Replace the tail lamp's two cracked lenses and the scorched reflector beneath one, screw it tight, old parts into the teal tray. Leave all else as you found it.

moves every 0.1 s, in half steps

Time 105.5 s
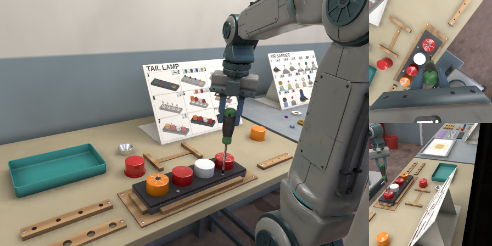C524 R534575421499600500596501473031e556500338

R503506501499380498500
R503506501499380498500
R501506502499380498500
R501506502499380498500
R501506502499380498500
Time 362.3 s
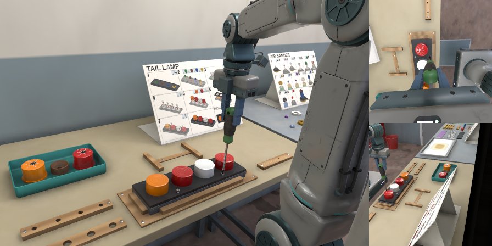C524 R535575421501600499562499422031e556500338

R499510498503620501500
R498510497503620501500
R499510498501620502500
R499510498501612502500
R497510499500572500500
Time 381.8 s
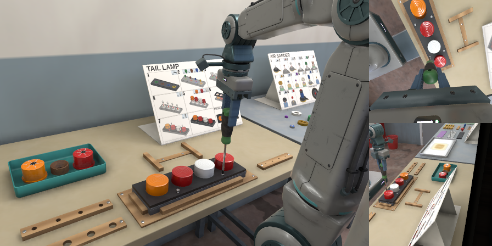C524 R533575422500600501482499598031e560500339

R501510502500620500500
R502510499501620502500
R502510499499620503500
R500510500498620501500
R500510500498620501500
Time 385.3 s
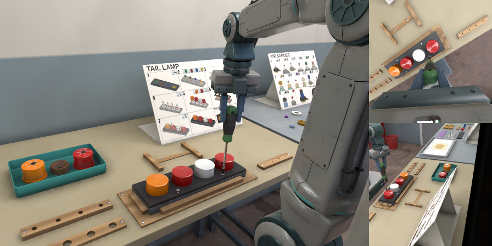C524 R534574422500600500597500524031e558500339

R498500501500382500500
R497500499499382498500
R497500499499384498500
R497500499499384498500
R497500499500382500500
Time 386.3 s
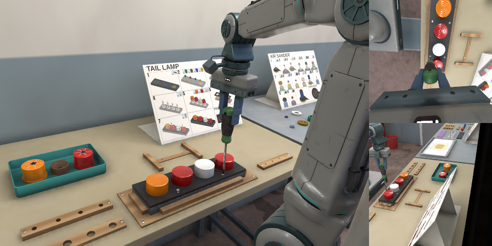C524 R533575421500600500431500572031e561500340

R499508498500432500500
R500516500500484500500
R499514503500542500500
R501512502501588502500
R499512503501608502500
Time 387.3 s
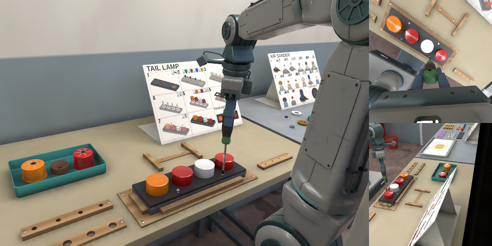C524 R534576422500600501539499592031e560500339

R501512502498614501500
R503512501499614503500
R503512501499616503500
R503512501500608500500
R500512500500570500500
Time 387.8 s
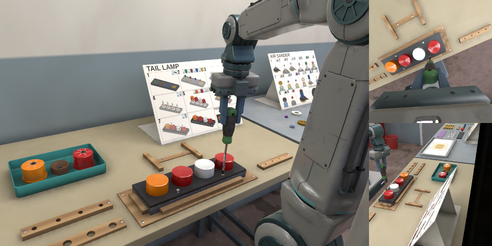C524 R534576422501600500598499521031e558499339

hold
hold
hold
R500512500500530500500
R500512500500556500500
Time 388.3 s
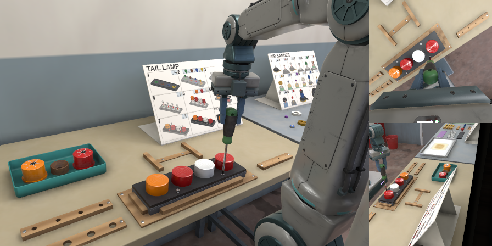C524 R534576422501600501600499504031e558499339

R500512500498568501500
R502512499499564503500
R502512499501542502500
R500512500500520500500
hold
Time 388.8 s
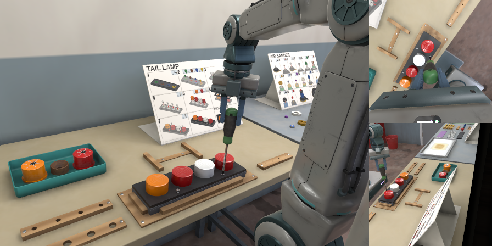C524 R535576422500600500596500470031e558499338

hold
R501510502500492500500
R500506500500480500500
R498492497500480500500
R492478488500478500500
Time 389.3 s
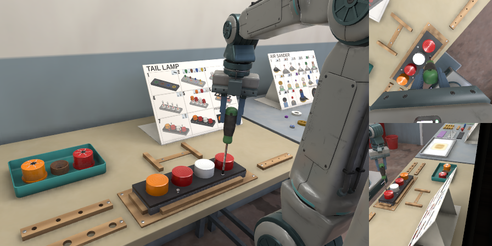C524 R534574421500600500598500482031e558500338

R479474468498450501500
R463482450499416498500
R445490445499398498500
R435496447499392498500
R431500452498390501500
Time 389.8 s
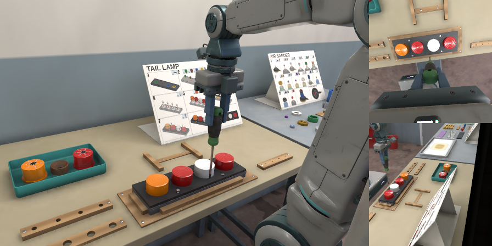C524 R521571408501600500579499562031e563500332

R430500455498390501500
R431502456500392500500
R433504462500396500500
R441504479500412500500
R452504493500434500500
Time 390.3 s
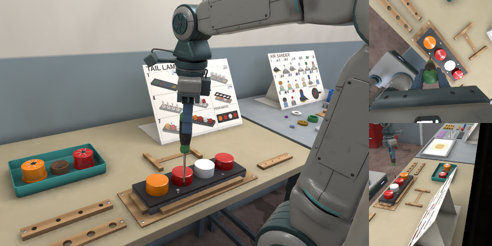C524 R504572399500600501498499600031e564500335

R474504500500464500500
hold
hold
hold
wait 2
R499504498
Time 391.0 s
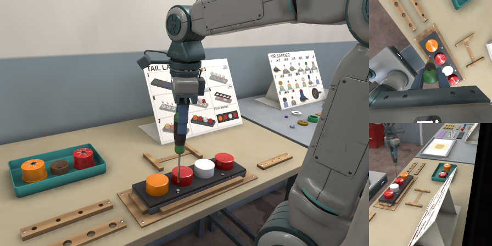C524 R502572399500600501489499599031e562500336

R496508498498500501500
R497514499
R500516500500506500500
R503512501500540500500
R501508502498572501500
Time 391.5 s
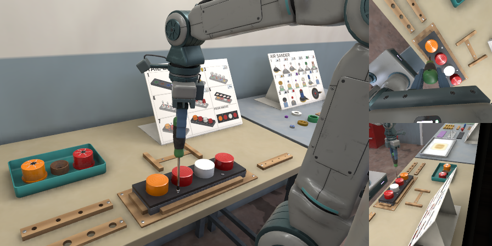C524 R502575399500600501494499600031e562500336

R501508502498568501500
R500508500500548500500
R500508500500536500500
R500508500498534501500
R500508500498532501500
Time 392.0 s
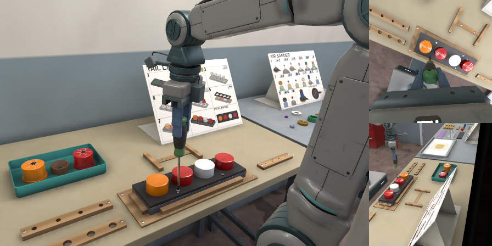C524 R502575400500600500546500589031e561500336

R502506499500536500500
R502506499498560501500
R503506501499586503500
R502506499498596501500
R502506499500598500500
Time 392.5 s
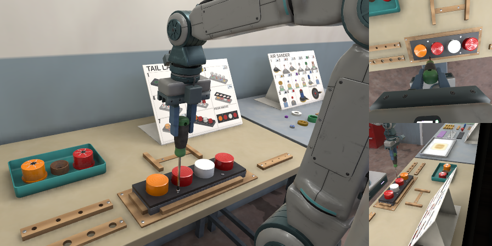C524 R503575400500600500584500554031e560500335

R502506499500600500500
R503506498499594503500
R502506499499558503500
R500506500500522500500
R499506498500504500500
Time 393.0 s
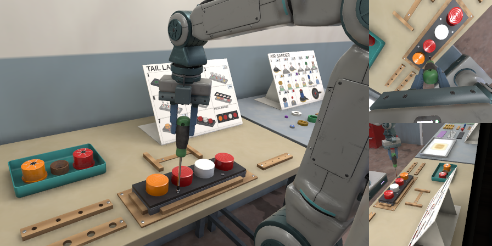C524 R503575399500600500599500486031e560500334

hold
hold
R498498501
R498490501500492500500e506502506
R498488501500454500500
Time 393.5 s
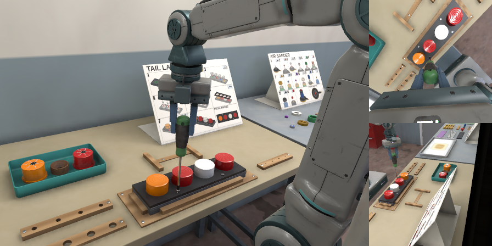C524 R503574399500600500599500487031e560500334

R498494501500414500500
R497498502499396498500
R497500502499392498500
R498500501500392500500
R497500499500390500500
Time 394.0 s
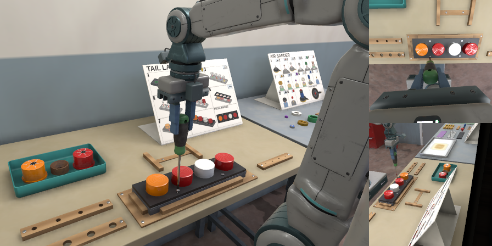C524 R502573400500600500570500571031e561500336

R496500498500390500500
R497500499499392498500
R499498498502392499500
R498500497502390499500
R500500496500390500500
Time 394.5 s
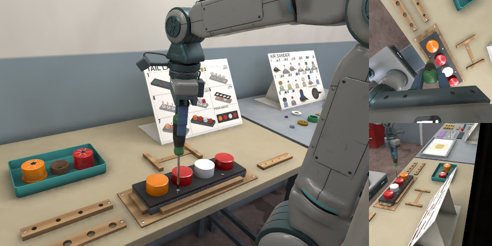C524 R502573399500600500476500597031e563500337

R499500498499390498500
R501500497499392498500
R501500497500392500500
R502500496500390500500
R502500496500398500500
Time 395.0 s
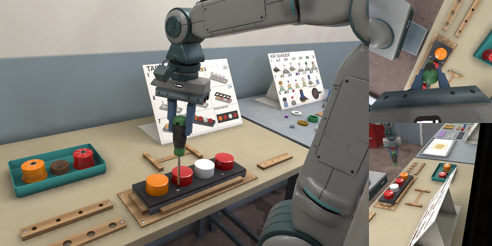C524 R502573398500600500404500529031e565500338

R501508497500436500500
R500516500500484500500
R499512503500546500500
R499508503500594500500
R499508503500614500500
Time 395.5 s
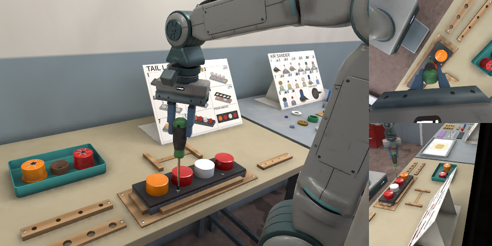C524 R502575398499600500403499525031e564500338

R499508503500618500500
R499508503498620501500
R501508502498620501500
R503508501498620501500
R502508499498620501500
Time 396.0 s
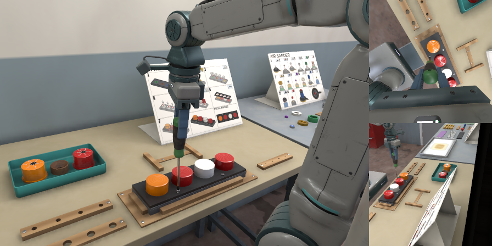C524 R502575399499600501489499599031e562500336

R502508499498620501500
R500508500498620501500
R500508500497620502500
R500508500497620502500
R502508499498620504500
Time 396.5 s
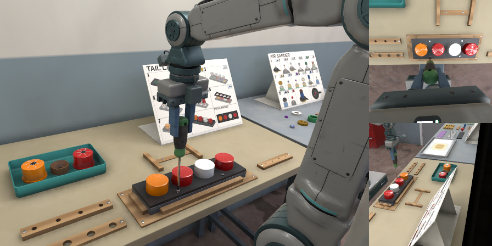C524 R502575400501600501584499555031e560500335

R502508499499620503500
R501508497499620503500
R499508498499620503500e500500500
R502508499500620504500
R502508499500620504500
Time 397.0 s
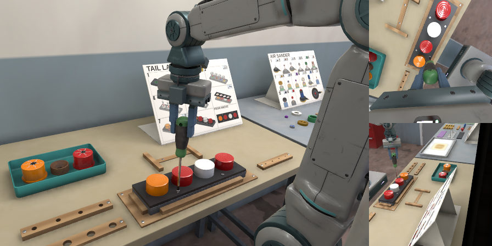C524 R503575399501600500587499450031e560500334

R501508497502620503500
R498508497501620502500
R499508498501620502500
R499508498501612502500
R499508498501572502500
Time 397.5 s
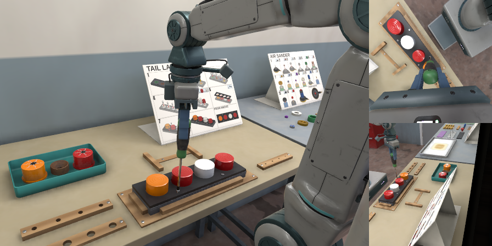C524 R503575398500600500497500400031e558500332

hold
R500508500500506500500
hold
hold
R500498500
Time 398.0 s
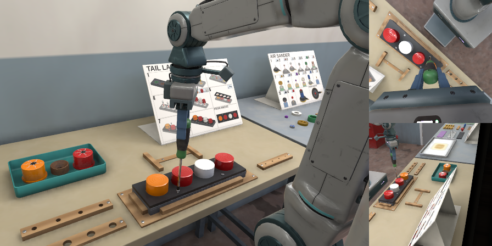C524 R503575398500600500485500401031e558500332

R498490501500494500500
R501490502500452500500
R502496503500406500500
R502498503500386500500
R500500504499384498500
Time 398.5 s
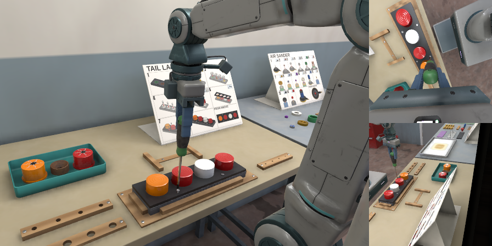C524 R503573399500600500541500409031e559500332

R500500504501384497500
R498500504500382500500
R498498501500382500500
R499500503499382498500
R498500504499382498500
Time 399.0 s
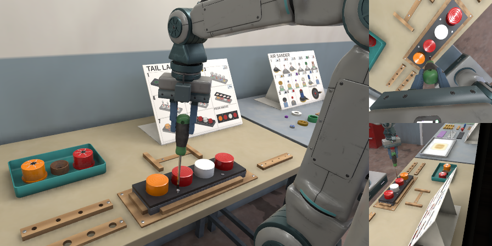C524 R503573399500600500600500496031e560500334

R497500502500382500500
R496500500500384500500
R497500499502384499500
R497500499501382497500
R498498497499382498500
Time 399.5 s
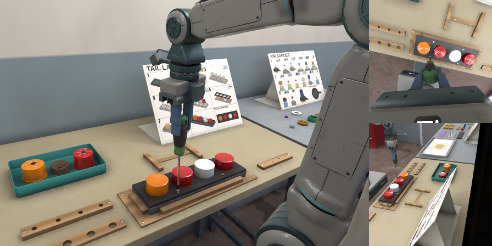C524 R502574400500600500549500587031e561500336

R496500498500382500500
R496500498500382500500
R500500496499382498500
R500500496499382498500
R501500497500382500500
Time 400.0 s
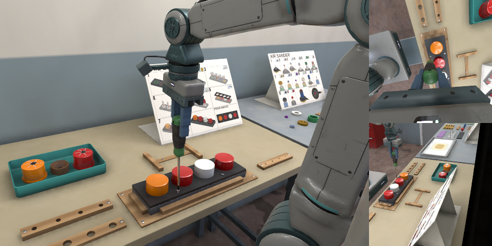C524 R501574399500600499444500583031e563500338

R501498497500384500500
R502500496500384500500e516502511
R502502496500390500500
R502508499500430500500
R500516500500484500500
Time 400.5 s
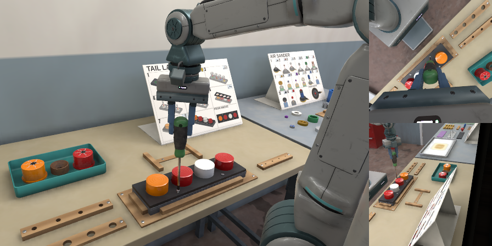C524 R502574398500600500400500506031e566500339

R498514501500546500500
R499510503500592500500
R498510504500614500500
R499510503500620500500
R501510502498620501500
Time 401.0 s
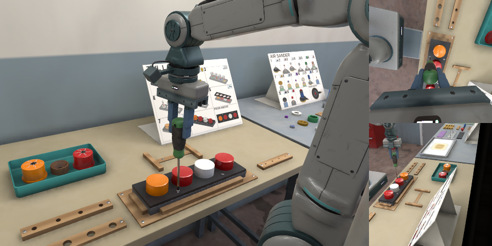C524 R501575399500600500430499572031e564500338

R501510502498620501500
R501510502498620501500
R502510499498620501500
R502510499498620501500
R500510500498620501500
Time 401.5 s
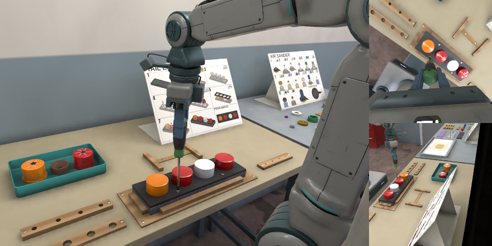C524 R502575399500600502532499595031e562500336

R500510500497620502500
R500510500497620502500
R502510499498620504500
R502510499499620503500
R501510497499620503500
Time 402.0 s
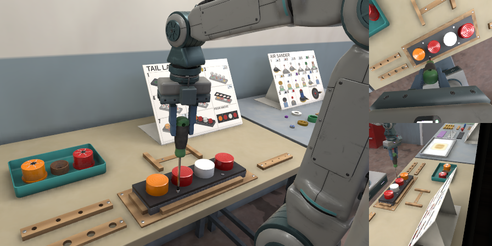C524 R503575399501600501599499514031e560500335

R499510498499620503500
R500510500500620504500
R502510499500620504500
R501510497500620504500
R500510496501620502500
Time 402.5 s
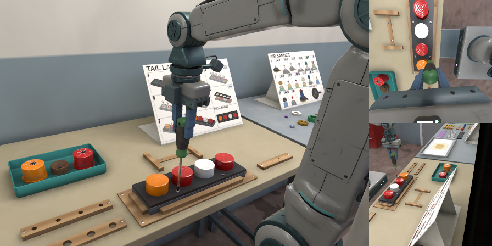C524 R503575399501600500557500418031e559500333

R498510497501620502500
R498510497501612502500
R499510498501572502500
hold
hold
